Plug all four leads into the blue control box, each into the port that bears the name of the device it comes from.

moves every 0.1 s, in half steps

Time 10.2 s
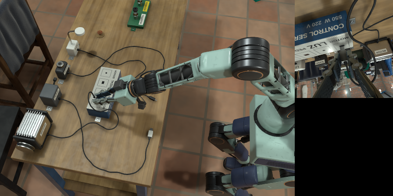C558 R450750401422560517479500402017e563647365

R500510500
R501510498
R501512498
R503514499
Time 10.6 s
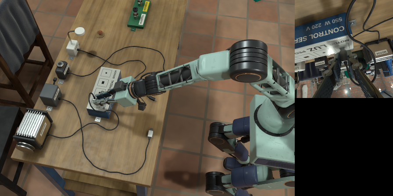C558 R450752401421560517479500402017e562648364

R503516499
R503520499
R503522499
R504524500
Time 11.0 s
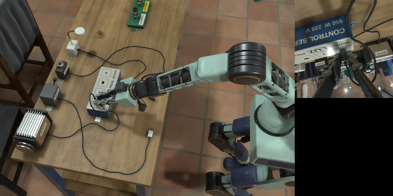C558 R450753401421558517479499402017e561650363

R504528500498500495500
R504532500
R504536500e488514492
R505538498e487516491
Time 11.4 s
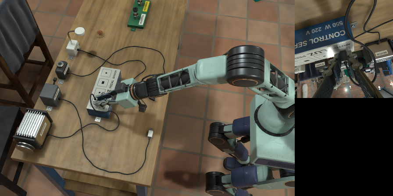C558 R450754401420557516479499402017e560651362

R505536498e490512497
R505540498e487512503
R505546498e485512503
R507550499e485514503
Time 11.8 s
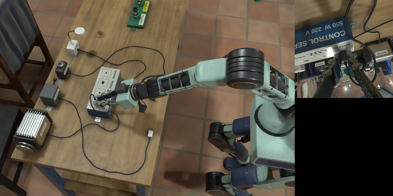C558 R450754401419556517479499402017e559652361

R508554497e485514503
R496506500499500497500e501498503
Re501496503
hold
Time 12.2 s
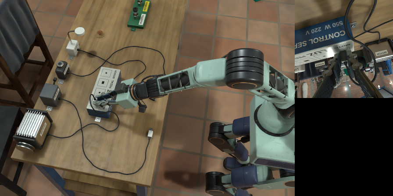C558 R450754401419557517479499402017e559651360

R496506500500500500500
hold
hold
R496500500
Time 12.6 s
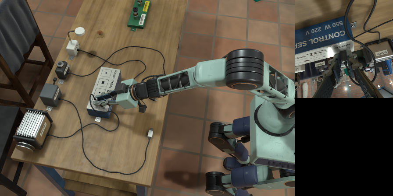C558 R450754401419557517479499402017e559652360

R497496501
hold
hold
R497496501499500502515
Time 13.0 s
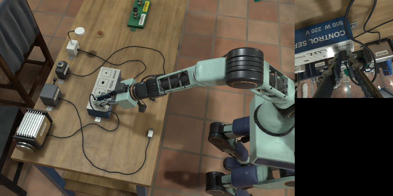C558 R450754401420557516479499402017e560651361

hold
hold
hold
R510494498501500498500
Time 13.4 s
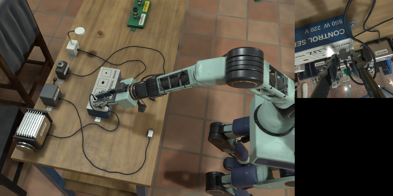C558 R450754401419557516479498402032e560651361

R526480498
R539470498498500490500
R547470501495500479500
R546472508494502472500
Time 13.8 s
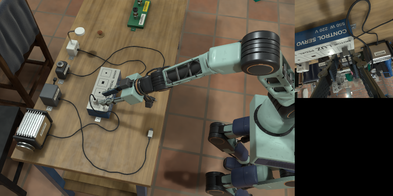C558 R458748401426565515479498402032e568643366

R537476510494502472500
R529480510495504475500
R528482512494504477500e532488579
R535486511492506471500e524496566
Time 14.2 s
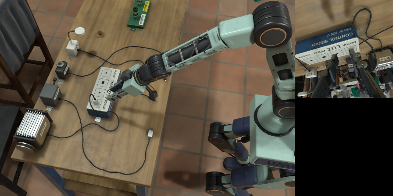C558 R465744403440579515475499403032e577637385

R542488515490506466500
R544492520490508463500
R542498519490508463500
R541504521488508462500
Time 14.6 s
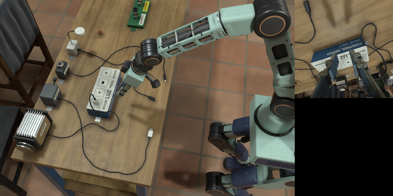C558 R475742407464593511470500405032e579638394

R540504523487508464500
R539508524487508464500
R537512524487508464500
R536518525487510464500
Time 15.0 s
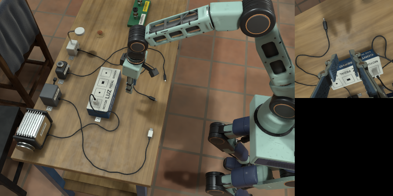C558 R482744412487599504465499406032e572643400

R536522523487510464500
R532524521486508466500
R528526519486508466500
R527530518486508466500
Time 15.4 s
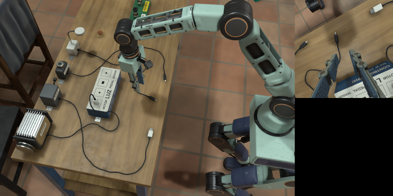C558 R490749417516598492458500409032e562653407

R524534515486508466500
R521536511485508468500
R516534508485506472500
R513530505488506476500
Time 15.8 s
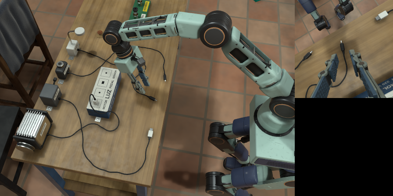C558 R494756419537591480453500412032e551668412

R508526502490506479500
R504522500493504487500
R504518500496502491500
hold
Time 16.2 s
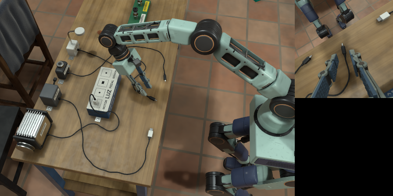C558 R495760419545586475451500413032e546679414

hold
hold
R500500500
R501504498
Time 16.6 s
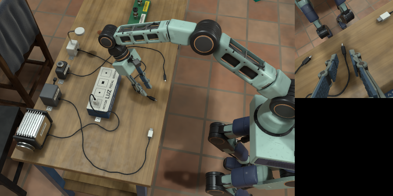C558 R495760419545586475451500413032e545679414

R509514496497500496500
R515526492495500493500
R518534491494500490500
R518534491494500490500
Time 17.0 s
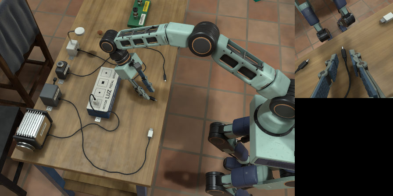C558 R498765418549583472451500413032e544682415

R513528493495500493500
R507520495497500496468
R504512497499500497500
R503508499
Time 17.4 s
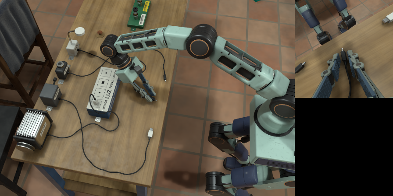C558 R500770417552580470451500413022e543685416

R500504500
hold
hold
hold
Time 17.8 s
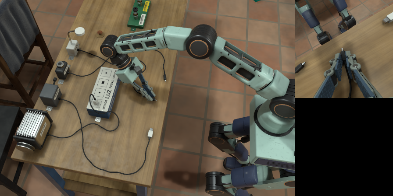C558 R500770417553580470451500413012e543686416

hold
R497478501502500505500
R494454499505500512500
R490444497511498519500
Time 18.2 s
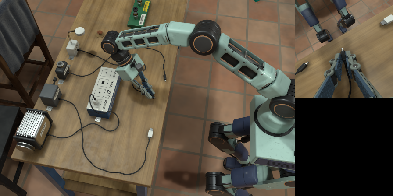C558 R499764416548584473451500413012e545680415

R484448496514498525500
R477448497518496531500
R472450497518494534500
R466454496517492533500e548430477
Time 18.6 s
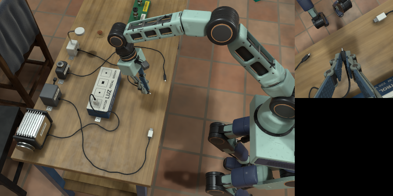C558 R494753416528595485454500411012e555662410

R462456496517492533500e547440479
R458460494516492535500
R456466493516492535500
R453470496516492535500
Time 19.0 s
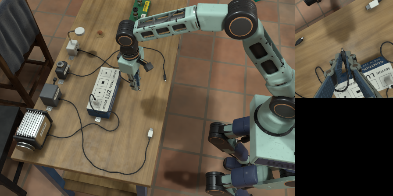C558 R485746414503600498460500408012e564650405

R450474497515492537500
R450478497515492537500
R450482497513492536500
R450486497513492536500
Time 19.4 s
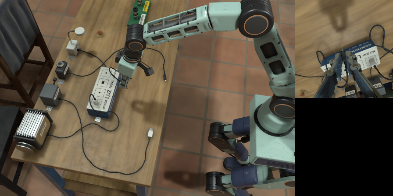C558 R474741414476597508466499406012e571644400

R450492497513492536500
R452498498512492538500
R453504500510492537500
R455508500510492537500
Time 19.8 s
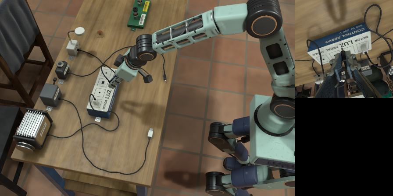C558 R465741414453588513471499404012e575640397

R456514498510492537500
R462520501510492537500
R469526500507492535500
R474526498505494530500
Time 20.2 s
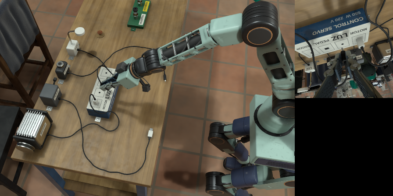C558 R456746413429569515478498403012e572641389

R479522501506498523500
R485520503505500516500
R489516503505500512500
R495512502502500505500
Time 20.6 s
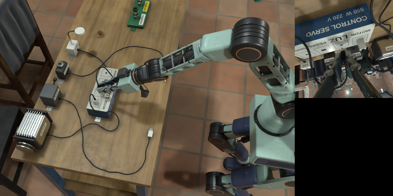C558 R453750414422560516479498402012e565645379

hold
hold
hold
R499500502
R497504501
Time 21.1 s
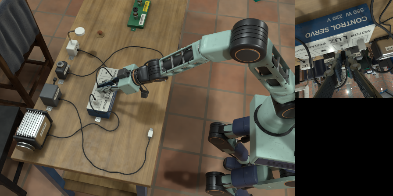C558 R452750414422560516478498402012e564645379

R497508501502500501500
R499510502
R500512500
R502512501
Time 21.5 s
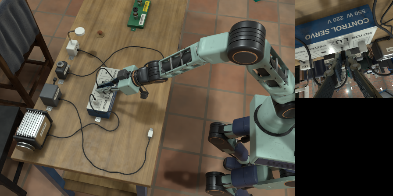C558 R452752414421559517478499402012e562647378

R502512501e492506494
R503514499e492508494
R503516499e493508496
R503520499e492508498
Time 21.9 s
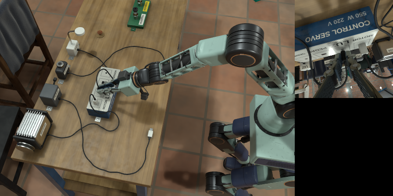C558 R452753414420558517478499402012e561648377

R503522499e489508499
R503526499e489508499
R503526499e489510499
R503528499e490510502
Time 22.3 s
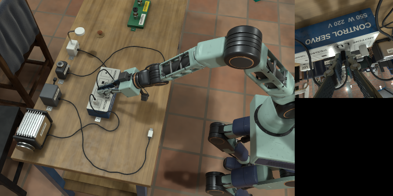C558 R452754414420558517478499402012e560649376

R503534499e488510501
R504538497e486512502
R505544498e484514501
R505548498e484516501
